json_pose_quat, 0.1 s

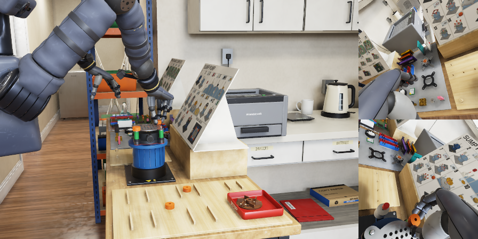R 529 -58 192, 3 2 -100, 87 49 4, 18, tips 13 29 124, 24 63 125, 6 61 125, -10 43 56, -22 42 50. L 472 305 240, 0 0 -100, -100 0 0, 96, tips 15 12 123, 21 -106 124, 4 -106 125, -13 -107 122, -28 -104 102. Base. Camera -62 -1149 446, 52 83 -20, 85 -53 -1
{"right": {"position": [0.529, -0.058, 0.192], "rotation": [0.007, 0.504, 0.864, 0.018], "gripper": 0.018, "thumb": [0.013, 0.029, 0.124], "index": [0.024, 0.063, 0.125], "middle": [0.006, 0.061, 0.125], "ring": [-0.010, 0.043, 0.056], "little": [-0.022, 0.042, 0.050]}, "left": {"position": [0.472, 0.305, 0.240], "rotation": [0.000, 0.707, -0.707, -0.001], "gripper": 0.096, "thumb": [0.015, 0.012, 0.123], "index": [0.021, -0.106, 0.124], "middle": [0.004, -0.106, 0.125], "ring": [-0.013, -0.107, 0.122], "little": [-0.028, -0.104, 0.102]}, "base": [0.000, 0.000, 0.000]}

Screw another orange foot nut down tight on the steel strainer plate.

{"right": {"position": [0.528, -0.056, 0.192], "rotation": [0.012, 0.632, 0.775, 0.013], "gripper": 0.003, "thumb": [0.020, 0.041, 0.121], "index": [0.023, 0.056, 0.123], "middle": [0.006, 0.056, 0.123], "little": [-0.021, 0.041, 0.051]}, "left": {"position": [0.471, 0.305, 0.240], "rotation": [0.000, 0.707, -0.707, 0.000]}}
